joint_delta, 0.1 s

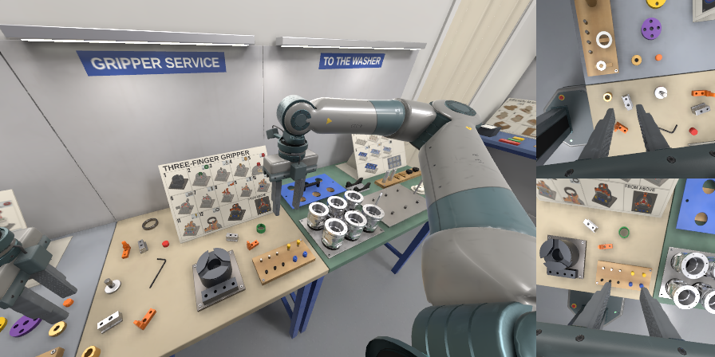R joints 110 53 -92 127 -71 93 -106, 460 -240 228, -1 3 -100, 0 -100 -3, 54. L joints 127 56 -126 130 -77 74 -22, 460 291 159, 1 -1 -100, 100 3 1, 40. Torso joints 665. Base. Camera 135 -36 589, 75 -34 -57, -41 -91 0

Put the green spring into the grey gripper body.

R516492485499499502503500 B500500500
